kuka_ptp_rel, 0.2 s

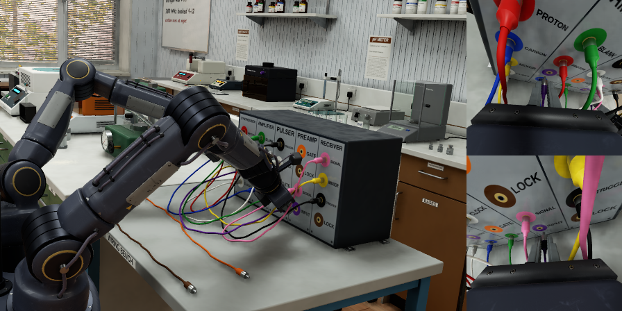R joints 3 40 22 88 -68 19 -112, 673 -78 69, 70 28 -65, 1 -93 -38, 12. L joints 16 36 35 86 -58 27 -129, 671 140 119, 71 -25 -66, 1 -93 37, 12. Torso joints 438. Base. Camera -159 -1134 496, 52 83 -22, 85 -52 7

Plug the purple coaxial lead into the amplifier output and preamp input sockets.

R: PTP_REL {A1 -1.82, A2 1.43, A3 -1.19, A4 -1.15, A5 -1.26, A6 -0.02, A7 1.98}
R: GRIP(0.0)
L: PTP_REL {A1 -1.72, A2 1.14, A3 -1.03, A4 -0.96, A5 -1.15, A6 0.03, A7 1.48}
L: GRIP(0.0)
